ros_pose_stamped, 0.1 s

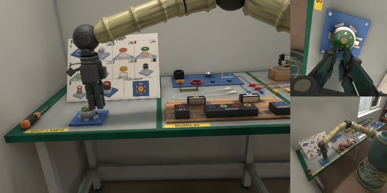R 805 211 65, 0 0 -100, 77 -64 0, 14. Base. Camera 62 479 367, 79 -51 -35, -56 -82 -7
pose: {position: {x: 0.8053, y: 0.2105, z: 0.0651}, orientation: {x: 0.906, y: 0.423, z: 0.000, w: 0.000}}
gripper: {position: 0.0137}
base: {forward: 0.0000, left: 0.0000, turn_left: 0.000}

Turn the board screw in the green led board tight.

pose: {position: {x: 0.8148, y: 0.2062, z: 0.0648}, orientation: {x: 0.791, y: 0.612, z: 0.000, w: 0.000}}
